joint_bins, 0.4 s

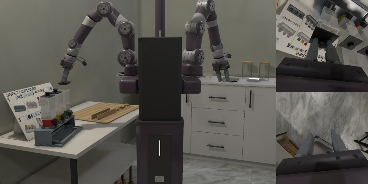R joints 40 4 24 129 -45 10 -132, 284 -413 290, 13 -27 -95, -71 -70 11, 48. L joints 85 0 34 108 -12 18 24, 78 575 321, -4 34 -94, -99 -14 -1, 24. Torso joints 791. Base. Camera -1736 3 592, 98 7 -19, 7 -100 -1

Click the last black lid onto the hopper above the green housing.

128 128 128 128 128 128 128 129 133 135 132 123 126 121 128 32 128 128 128 128
